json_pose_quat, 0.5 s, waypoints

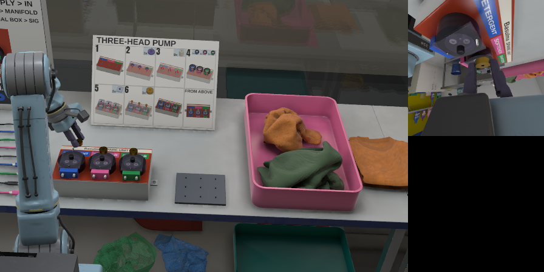R 472 2 145, -11 -43 -90, 97 -26 0, 23. Camera -809 -322 1177, 79 -3 -61, 1 -100 5
{"arm": {"position": [0.472, 0.002, 0.145], "rotation": [0.140, 0.773, 0.592, -0.180], "gripper": 0.023}}

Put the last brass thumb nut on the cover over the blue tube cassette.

{"arm": {"position": [0.473, 0.020, 0.138], "rotation": [0.139, 0.773, 0.592, -0.178], "gripper": 0.000}}
